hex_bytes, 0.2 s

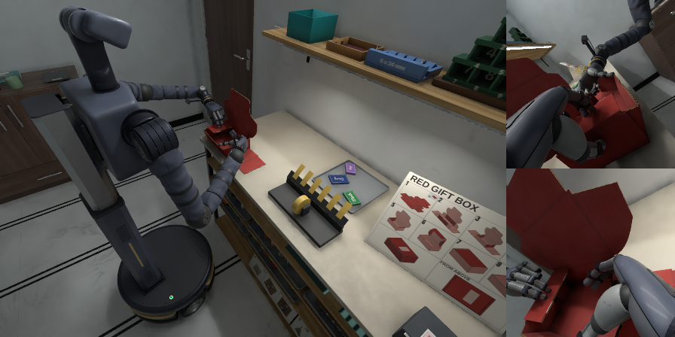R -89 734 1039, -58 31 75, 80 5 59, 83, tips 9 -29 114, 24 68 125, 6 70 125, -10 40 67, -18 33 79. L -180 733 1165, 30 87 -39, -50 49 71, 47, tips 15 -16 125, 24 -78 125, 7 -79 124, -10 -40 66, -21 -39 59. Base. Camera 807, 2 67 74, 100 -2 0

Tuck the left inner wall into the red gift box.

8247DD7F982D8088A821084F81782080080080082880B80180080080080080080080080080080080080086480080080080280E804800800800800800800800800800800800800
